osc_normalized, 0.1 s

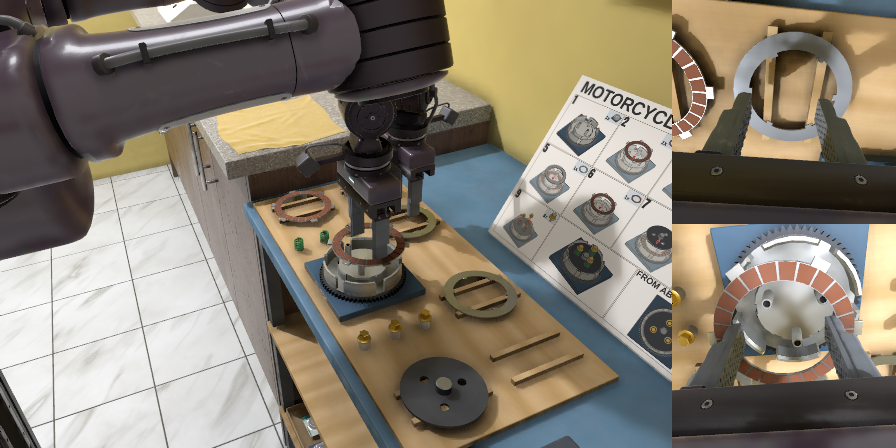R 485 -18 97, 0 -1 -100, 0 100 -1, 64. L 622 112 55, 0 0 -100, 0 -100 0, 51. Base. Camera 178 -635 580, 32 77 -55, 91 -40 -4

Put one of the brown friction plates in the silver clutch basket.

[-0.012, 0.021, 0.000, 0.000, 0.000, 0.000, -0.28, 0.000, 0.000, 0.000, 0.000, 0.000, 0.000, 0.07, 0.000, 0.000, 0.000]
